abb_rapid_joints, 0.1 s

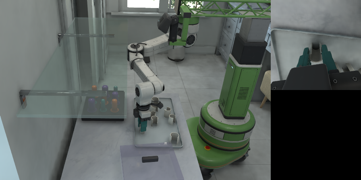R joints -25 85 -97 88 85 -83 96, 609 531 43, 0 0 -100, 31 -95 0, 29. Torso joints 285. Base. Camera 678 1599 929, -2 -85 -53, -100 1 3
MoveAbsJ [-25.1,85.1,-96.8,88.4,85.2,-83.0,96.0], vmax, fine, tool0;
g_MoveTo 29.4;
Set_torso [284.7];
Set_base [0.0,0.0,0.0];

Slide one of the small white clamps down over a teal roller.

MoveAbsJ [-24.8,86.5,-96.6,88.9,86.5,-83.2,96.0], vmax, fine, tool0;
g_MoveTo 0.0;
Set_torso [288.3];
Set_base [0.0,-0.1,0.0];
